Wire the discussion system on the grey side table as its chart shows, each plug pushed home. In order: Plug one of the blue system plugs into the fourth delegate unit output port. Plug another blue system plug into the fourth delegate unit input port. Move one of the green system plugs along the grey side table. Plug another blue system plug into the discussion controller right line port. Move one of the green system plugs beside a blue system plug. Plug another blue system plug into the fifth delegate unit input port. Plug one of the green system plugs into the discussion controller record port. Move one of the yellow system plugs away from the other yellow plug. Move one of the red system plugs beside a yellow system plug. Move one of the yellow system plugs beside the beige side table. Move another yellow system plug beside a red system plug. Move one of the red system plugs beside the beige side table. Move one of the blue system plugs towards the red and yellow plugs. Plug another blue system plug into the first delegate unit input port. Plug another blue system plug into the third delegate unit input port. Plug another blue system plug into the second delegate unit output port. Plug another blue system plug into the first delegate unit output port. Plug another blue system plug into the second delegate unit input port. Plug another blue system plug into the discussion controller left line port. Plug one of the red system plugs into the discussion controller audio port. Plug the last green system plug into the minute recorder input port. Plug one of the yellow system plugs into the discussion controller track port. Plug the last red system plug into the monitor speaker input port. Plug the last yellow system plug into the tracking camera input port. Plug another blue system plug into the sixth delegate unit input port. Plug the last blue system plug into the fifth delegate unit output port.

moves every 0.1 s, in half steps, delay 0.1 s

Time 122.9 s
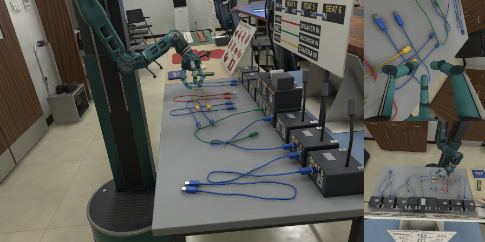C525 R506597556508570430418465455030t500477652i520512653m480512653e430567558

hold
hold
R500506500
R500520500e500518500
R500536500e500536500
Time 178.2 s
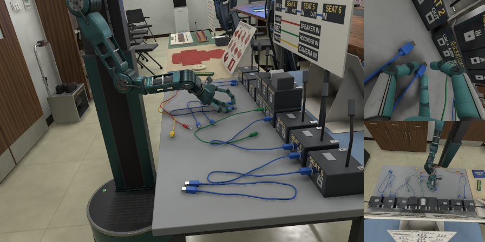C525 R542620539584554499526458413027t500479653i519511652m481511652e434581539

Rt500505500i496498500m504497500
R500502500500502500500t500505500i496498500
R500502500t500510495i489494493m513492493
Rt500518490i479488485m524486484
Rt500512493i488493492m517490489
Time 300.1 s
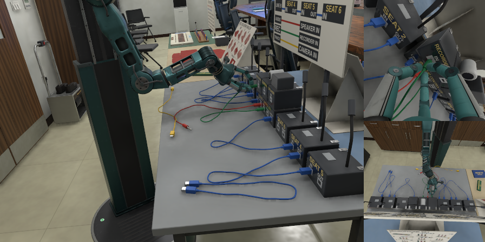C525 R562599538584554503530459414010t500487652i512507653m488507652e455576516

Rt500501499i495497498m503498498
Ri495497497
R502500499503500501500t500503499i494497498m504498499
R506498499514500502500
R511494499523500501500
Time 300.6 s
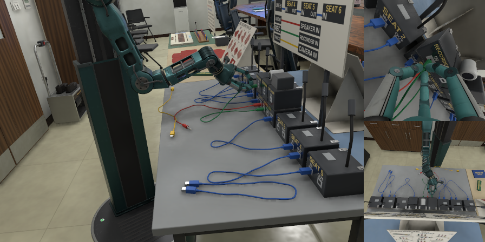C525 R562599538584555504530461413007t500488652i510506652m490506652e455576516

R512494501504500500500i496498498m504498498
R513496502478500498500
R514496506465500498500
R517496507468500499500
R519496501495500498500
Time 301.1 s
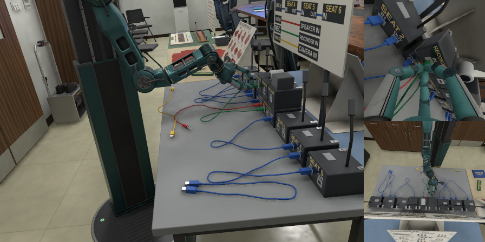C525 R564598538583555499531453417005t500488652i508505652m490506652e457575516

R521496496521500498500
R522498495533500499500
R524498494530500498500
R520498499508500498500
R517498502480500497500
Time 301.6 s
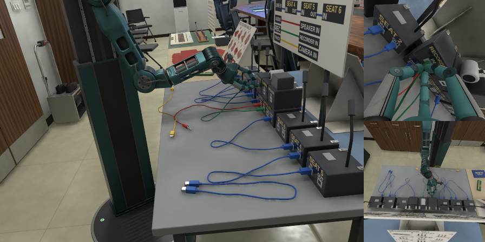C525 R565598538583555509531468410005t500488652i508505651m490506652e459575515

R517498507464500496500
R516498505467502497500
R516498501494502497500
R516498496519500497500
R509500495519500497500
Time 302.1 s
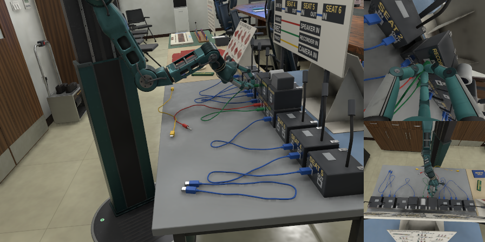C525 R565598538583555499530454417005t500488651i508505651m490506652e459574517

R502502499
R498504501
R496504500500500500500
hold
Rt500503499
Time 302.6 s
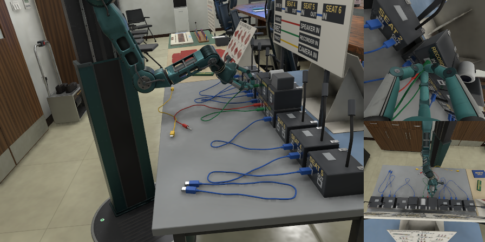C525 R564598538584554503530459414005t500488652i508505651m490506652e457575516

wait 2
Rt500502499i499499499m503499499
Rt500498500i503502500m498501500
Rt500493500i508504501m494504500
Rt500492500i509505501m492504500
hold
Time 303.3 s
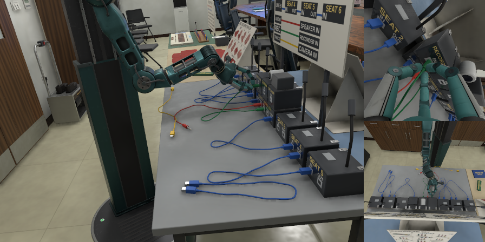C525 R564599538584555503530459414014t500484652i513507652m487507652e457575516

hold
hold
hold
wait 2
R496482500t500497500i502501500m497502500
R490462498
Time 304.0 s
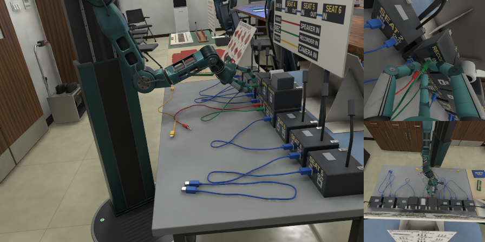C525 R564598538584555503530459414024t500480652i518510652m482510652e457575516

R478454493501506502500i502501500
R464456487501514502500
R445474481502522504500
R430494473503530505500
R425508469504534507500
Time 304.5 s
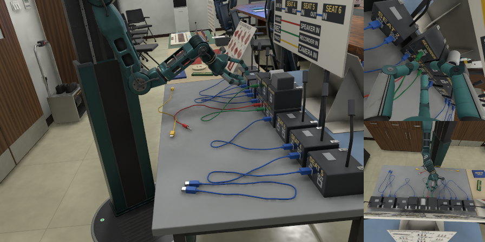C525 R554589534582557493520460410030t500477652i520512653m480512652e452576516

R424514467504536507500
R426520466504536507500
R426522466503536505500
R424522467503536505500
R424522467504534507500
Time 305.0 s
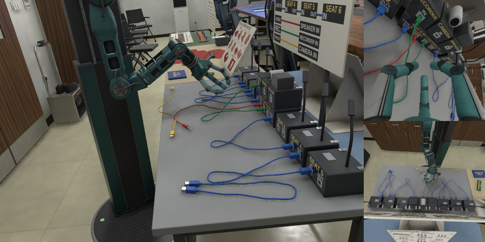C525 R533594524572562469491464407030t500477652i520512653m479512652e433579514

R423522466504536507500
R424524463504536507500
R424526463504534507500
R422524464505536504500
R422524464505536504500
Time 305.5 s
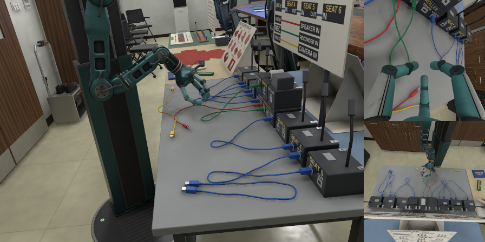C525 R511600514554568450463466414030t500477652i520512653m479512652e416577508

R422526464504536507500
R422528464504536507500
R425528465503534505500
R431528466505532504500
R437528470504530503500
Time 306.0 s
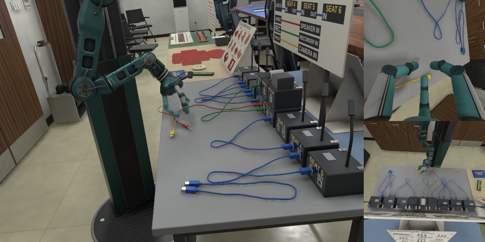C525 R489608503531573439438467429030t500477652i520512653m479512652e402572500

R449524475502524504500
R461518482502518504500
R479510491
hold
R500500500
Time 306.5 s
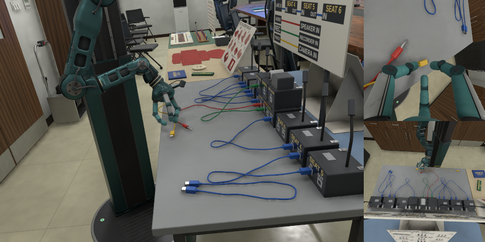C525 R478613498519575436427467440030t500477652i520512653m479512652e395568496

hold
R500500500498502501500
R502500495498506501500
R503500492497512499500
R503502489497516499500
R505504488497520499500
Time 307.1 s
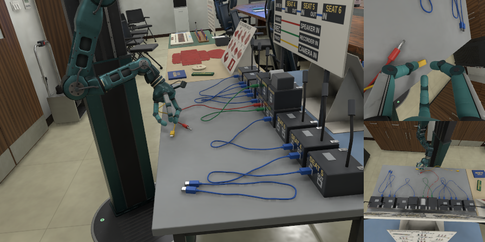C525 R478613497515573434424466445030t500477652i520512653m479512652e396569496

R504506487496522500500
R504506487496524500500
R505508488496524500500
R503510489496522500500
R503510492496520500500
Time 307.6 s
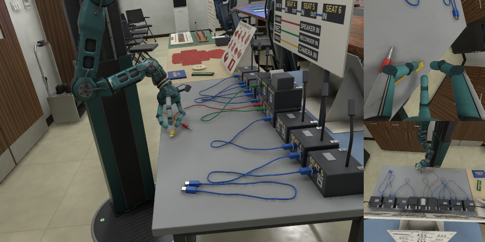C525 R479614493500571429414464464030t500477652i520512653m479512652e403572501

R503510494496518500500
R503516494497512499500
R501522493
R499522494500502500500
R498516496t500502500i497499500m502499500
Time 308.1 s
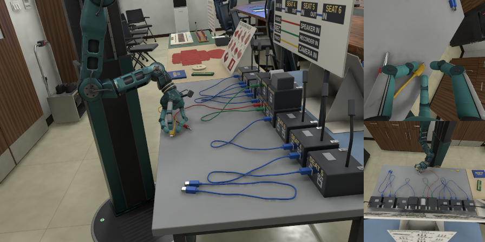C525 R479619491492569428410464475030t500477652i520512653m479512652e407574503

R500510500t500508500i493496500m507496500
R501506502t500504500i499499499m503498500
R500504500t500507497i489494495m510494495
R500504500t500516492i478487487m521488487
Rt500521489i473485483m526485483
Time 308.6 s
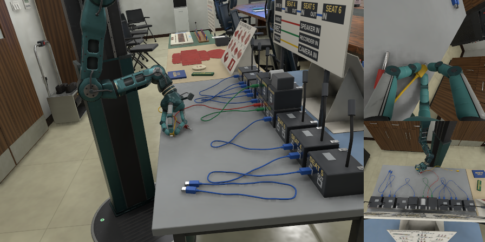C525 R479621491492569428410464475014t500484651i512507650m486508651e407574504

R500500500t500514493i488493493m518490490
Ri493496496
Rt500516492i490494494m521487487
Rt500519489i487493491m524485483
Rt500521487i484491488m527484480
R500500500t500525484i480489483m531481475
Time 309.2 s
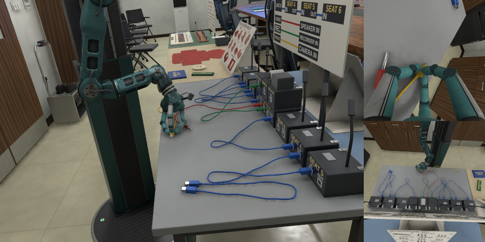C525 R479621491492569428410464475006t500485651i503502646m486508651e407574503

R502490499500494500500i481489484m531481475
R503478501500488500500m531481475
R506468503502484499500t500523486i486491489m528482478
R509464504503482501500t500517491i492495495m522486485
R513466504500476500500m522485485
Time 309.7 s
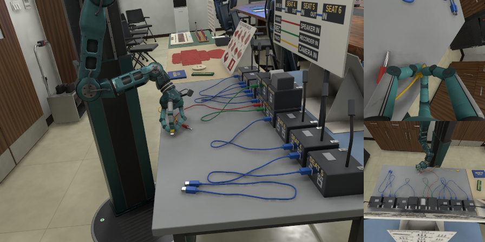C525 R480617491498569428412464468005t500485651i502501645m487508651e405573503

R519470506500472500500t500518490m522485484
R527474508500468500500m522485484
R531478511500466500500i492495494m522484484
R533482512500464500500m522484484
R533484512500462500500m521484484
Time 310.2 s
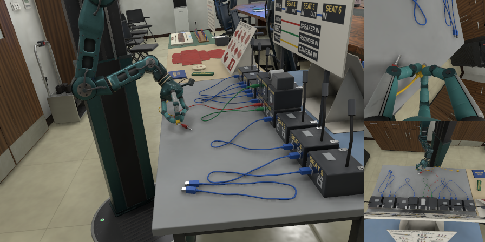C525 R487609494517569430424464445005t500485651i502501645m486508651e402572503

R534488514500462500500i493495495m521484484
R534492514500464500500t499518490i493495495m521483484
R534494514500464500500t499519489i491494494m523482483
R533494516500462500500t499519489m522482483
R533496516502462499500t499518490i493495495m521483484
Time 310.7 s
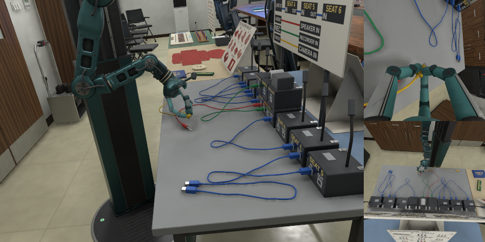C525 R497606498540569440448464423005t500485651i502501645m486508651e400572509

R533496516502462499500t499519488i491494493m522482482
R537498515500462500500t499518489i493495494m521482483
R540500513500462500500t499519489i492494494m522481483
R547500507500464500500t499519489i492494494m522481482
R552502504500464500500t499520488i492494494m522481482
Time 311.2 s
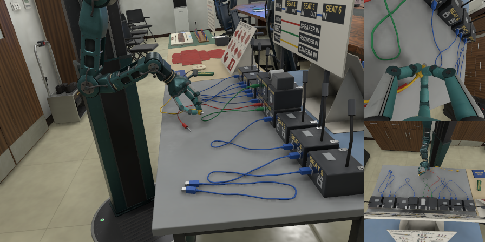C525 R507605502559570459478464409005t500485651i502501645m486508651e406574516

R556504503500462500500t499519489i493495495m521481483
R561506500500462500500t499518490i494495496m521481484
R570508500501464502500t499521487i491494493m524480480
R579510500501464502500t499520488i493494495m522480482
R590514500500468500500t499520488i493495495m522480482
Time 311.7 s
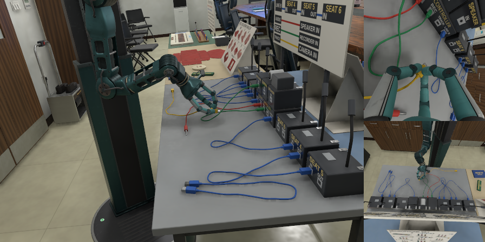C525 R524606504569570481511464407005t500485651i502501645m486508651e425578516

R599518500499472498500t499520488i493495495m522480481
R599520500498476496500t499523486i490493493m525479478
R592522499499482494500t499525483i487491490m528477474
R581522500501488493500t499526483i486491489m529476473
R568522501501492493500t499526482i486491489m529476473
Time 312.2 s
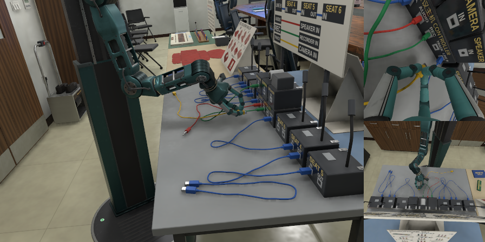C525 R550612504574567499533463413005t500485651i502501645m487508651e451576508

R555518501501496493500t499526483i487491490m529476473
R541514501499498494500t499526483i487491490m529476473
R523508501t499526483i487491490m529476473
Rt499524484i490493492m527477475
Rt499519489i497497498m520480483
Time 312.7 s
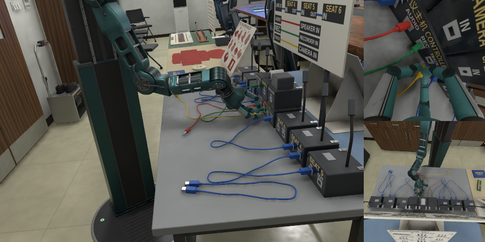C525 R564616505577563502535461415004t500486650i502501645m487508651e462573506

Rt499519489i497497498m520480483
Rt499519488i497497498m521479482
Rt499520488i497497498m521479482
R503502501501502493500t499520488i497497498m521479482
R508502503502502478500t499520488i497497498m521479482
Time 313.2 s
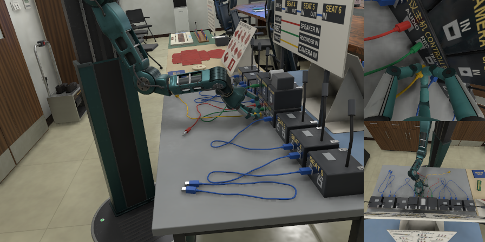C525 R564616505577563502534461415005t500485651i502501645m486508651e462573506

R510502502501502477500t499520488i498497499m521479482
R509500500501502488500t499520488i498497499m521479482
R509500500t499520488i498497499m521479482
R511500499t499520488i498497499m521478482
R509500500t499520488i498497499m521478482
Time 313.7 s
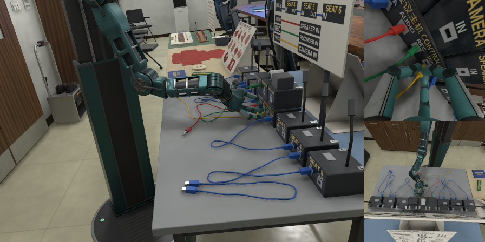C525 R567616505585553501528458414005t500485651i502501645m486508651e459574506

R507498501t499520488i498497500m521478482
R507500501t499520488i499497500m521478482
R512500501t498523485i495496497m524477478
R513500500499500503500t498525484i492493494m527475475
R515498499499500507500t498528481i489492491m530474471
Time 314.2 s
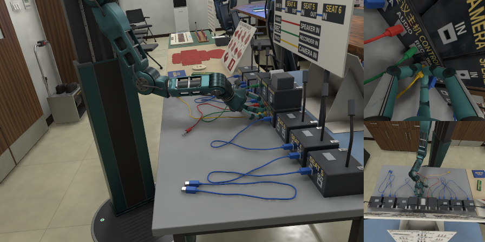C525 R568616505585553502528458414005t500486650i502501646m486508651e461573506

R515498499501500502500t498528481i489492491m529474471
R513504500501500488500t498526482i489492491m529474471
R513504500t498525484i489492492m528474473
R515498499498500505500t498525484i490492492m527475474
R518498500499500507500t498525484i490492492m528474473
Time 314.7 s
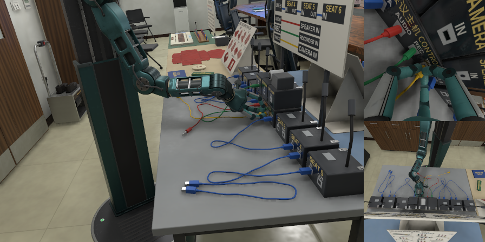C525 R569616505585552502527458414005t500486650i502501645m487508651e461573506

R518502500501500493500t498525484i490492492m528474473
Rt498525484i490492493m528474473
R513500500498500505500t498525484i490492493m528474474
R515498499t498525484i490492493m527474474
R513502500500500491500t498526483i490492492m528474472
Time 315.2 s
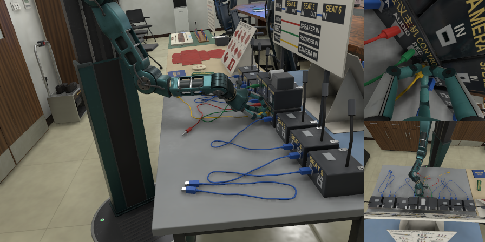C525 R570616505584554502529458414005t500486650i502501645m487508651e464572506

Rt498526483i490493493m528474472
R513502500499502498500t498525484i491493493m527474474
R511500499500502504500t498525484i491493493m527474474
R504500498t498525484i491493493m527474474
R499500498t498525483i491493493m527474473
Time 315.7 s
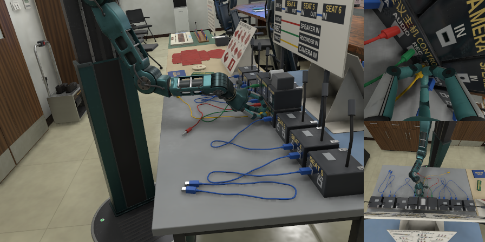C525 R570616505585553501528458414005t500486650i502501646m487508651e463573506

Rt498525483i491493493m527474473
Rt498525484i491493493m527474474
Rt498521488i497496498m521476480
Rt498518490i500497500m519479484
Rt498520488i500497500m521478481
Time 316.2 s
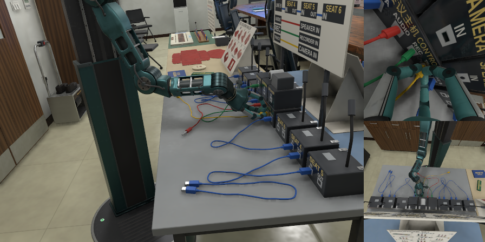C525 R570616505585553501528458414005t500485651i503502646m487508651e462573506

Rt499516491i500498500m518486487
Rt500506497i500499499m506494496
Rt500499500i501500500m499500500
Rt500499500i501501500
Rt500499500i502501501m499500500
hold
hold
Rt500501499i501500500
Rm500500499
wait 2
R488486499500498500500t500498500i502501500m498501500
R475468500i503501500m497501500
R462452500500504500500t500498499
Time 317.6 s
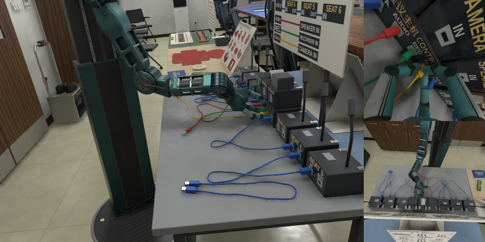C525 R569615505585553501528458414012t500482651i505503646m484509651e461573506

R451446501498512501500t500498501i508505503m499501501
R447452503499522503500t500498501i510506504m499501501
R450462504499532503500t500497502i510506505
R454472506499536503500i507504503m499501501
R457480504499536503500
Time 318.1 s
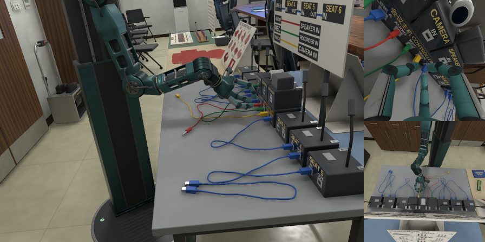C525 R556602505583555488515458411024t500479652i515509650m481511652e448577510

R459484503499536503500i503501501
R459488503499538503500
R459488503499538503500
R459488503499536503500
R458490502500536500500
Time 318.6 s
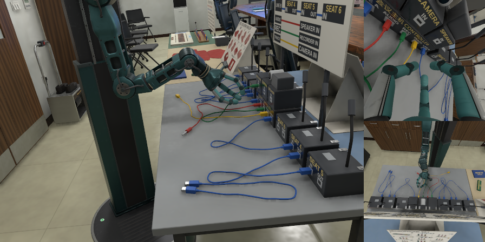C525 R544598505572557460484457411029t500477652i520511652m480511652e438578514

R458490502500538500500
R459490503501538502500
R461490502500538500500
R458494502498538501500
R458494502498536501500
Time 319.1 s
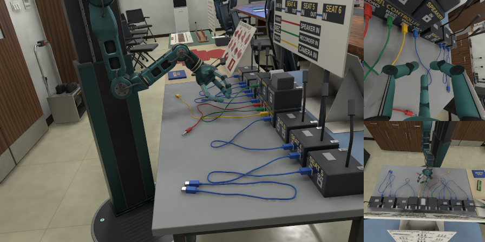C525 R532595505553557437455457422029t500477652i520511652m480511652e434579514

R459492503500536500500
R459492503500538500500
R459492503499538498500
R459494503497538499500
R459494503497538499500
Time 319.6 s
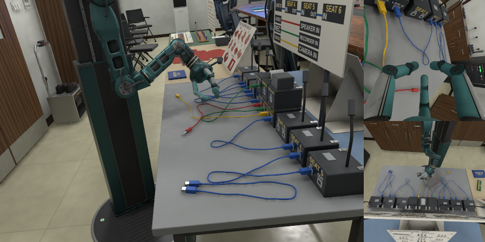C525 R520593505528557423430457443029t500477652i520511652m480511652e436579515

R459494503499536498500
R457494504499536498500
R457494504497538499500
R463494506497534499500
R466494504499530498500
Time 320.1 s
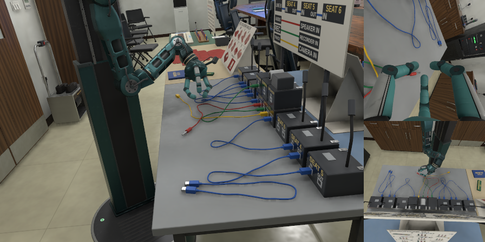C525 R507591506501555417414457471029t500477652i520511652m480511652e440578518

R474496502500526500500
R481498503498520501500
R489498501
R496498500500502500500
hold
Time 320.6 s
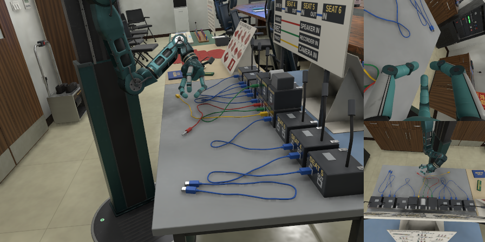C525 R500590507484554417410458490029t500477652i520511652m480511652e443578520

R500500500
hold
R502510499e500508500
R500524500e500524500
R500538500e500538500
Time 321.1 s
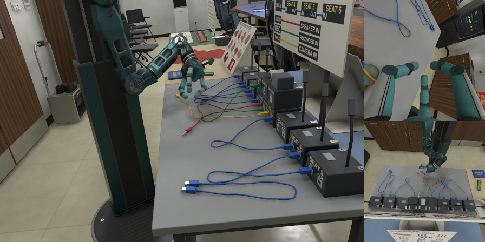C525 R500592507484554418410458490029t500477652i520511652m480511652e443578520

R500548500e497542499
R500550500e496542497
R500546500e497540499
R500542500e500540500
R500540500e500540500
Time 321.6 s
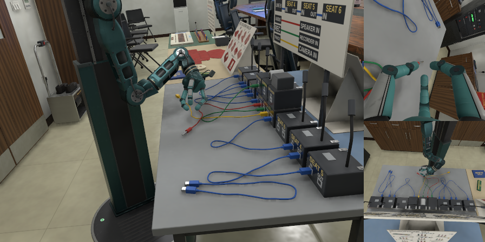C525 R500604507484554418410458490029t500477652i520511652m480511652e442589520

R500538500e500540500
R500532500e503540501
R500520500e504534503
hold
hold
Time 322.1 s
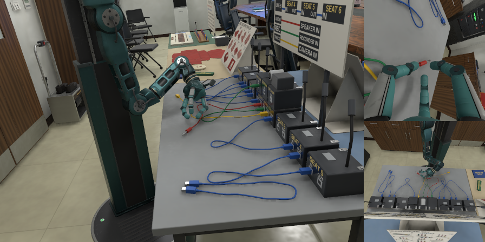C525 R500613507484554418410458490029t500477652i520511652m480511652e443600520

hold
hold
hold
R499500494500506500500
R496500488500512500500
R494502485500516500500
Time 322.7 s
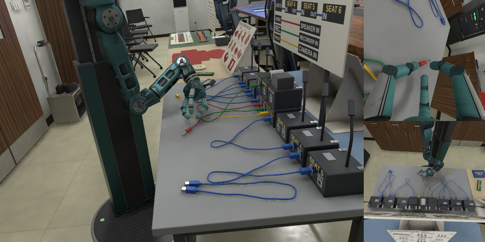C525 R500612507482554418410458491029t500477652i520511652m480511652e443600520

R494502480500516500500
R494504480500520500500
R494506480499522498500
R494508480499522498500
R495510482500524500500
